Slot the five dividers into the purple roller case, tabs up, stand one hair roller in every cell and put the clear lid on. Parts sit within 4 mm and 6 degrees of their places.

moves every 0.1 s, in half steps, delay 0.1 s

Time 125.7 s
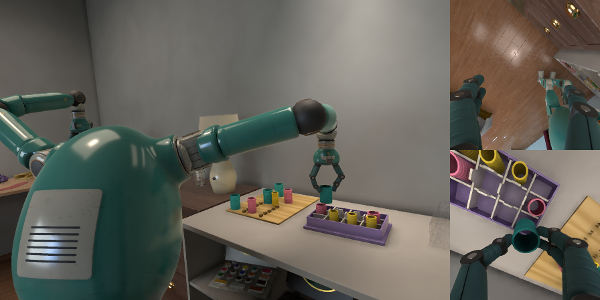C506 R589568492498600501401498517035t500474645i512526647m488526646e555500425 L341522544501600501599499483126t500575645i512426647m488426647e298478484

hold
hold
R500500500
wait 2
R500504500
R498510499
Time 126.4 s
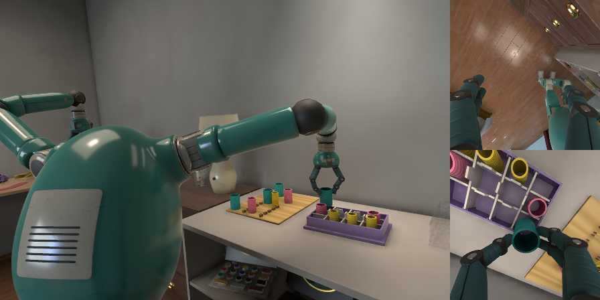C506 R589569492498600501401498517035t500474645i512526647m488526646e555500426 L341522544501600501599499483126t500575645i512426647m488426647e298478484

R497524500
R499536502497498500500e503508507
R500542500
R502540501500500500500
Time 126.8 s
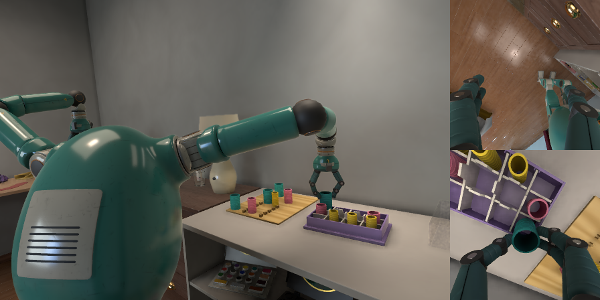C506 R589575492498600500401498516035t500474645i512526647m488526646e556501427 L341522544501600501599499483126t500575645i512426647m488426647e298478484

R500530500
R498516499
R498506499
hold
